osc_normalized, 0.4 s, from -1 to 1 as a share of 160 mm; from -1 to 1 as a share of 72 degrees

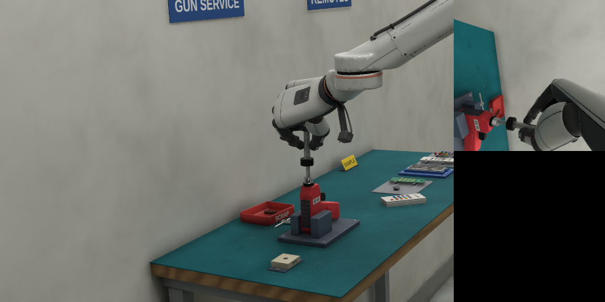R 580 5 1003, 30 -71 -64, 94 34 7, 0, tips 23 51 176, 23 81 178, 9 64 89, -14 61 80, -31 59 72. Base. Camera -253 1314 1305, 62 -76 -20, -78 -62 -7

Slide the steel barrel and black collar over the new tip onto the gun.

[0.016, 0.001, -0.007, 0.000, 0.000, 0.000, 1.00, 0.000, 0.000, 0.000, 0.000, 0.000, 0.000, 0.000, 0.000, 0.000, 0.000, 0.000, 0.000, 0.000, 0.000, 0.000, 0.000, 0.000, 0.000]
